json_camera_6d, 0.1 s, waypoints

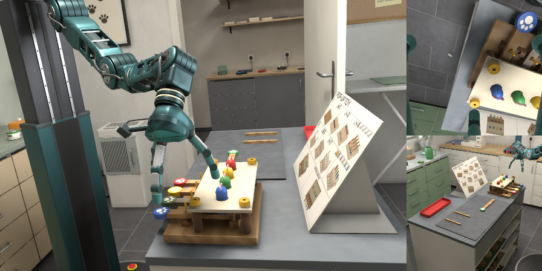R -58 93 711, 10 95 28, 36 -30 88, 148, tips 0 -84 153, 73 42 153, -73 42 153. Base. Camera 466, -10 -96 -28
{"arm": {"position": [-0.058, 0.093, 0.711], "rotation": [-0.926, -0.018, 0.376, 0.364, -0.297, 0.883], "gripper": 0.148, "thumb": [0.000, -0.084, 0.153], "index": [0.073, 0.042, 0.153], "middle": [-0.073, 0.042, 0.153]}, "base": [0.000, 0.000, 0.000]}

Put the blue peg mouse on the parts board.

{"arm": {"position": [-0.001, 0.088, 0.744], "rotation": [-0.995, 0.093, 0.040, 0.011, -0.285, 0.959], "gripper": 0.148, "thumb": [0.000, -0.084, 0.153], "index": [0.073, 0.042, 0.153], "middle": [-0.073, 0.042, 0.153]}, "base": [0.000, 0.000, 0.000]}
